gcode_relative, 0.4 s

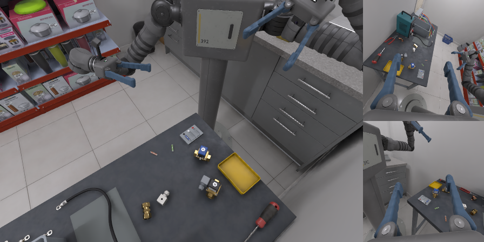R 391 -250 285, 6 100 -7, 96 -4 29, 124. L 408 144 440, 64 -59 -50, -55 -80 25, 124. Camera 872 26 725, -56 -15 -81, -21 98 -4

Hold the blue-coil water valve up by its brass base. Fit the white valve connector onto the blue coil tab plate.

T1 G91 G1 X8.7 Y3.8 Z-5.7 A-1.0 B2.0 C-2.5 S84.0
T2 G91 G1 X3.0 Y-3.3 Z-8.6 A1.0 B1.4 C0.5 S96.0
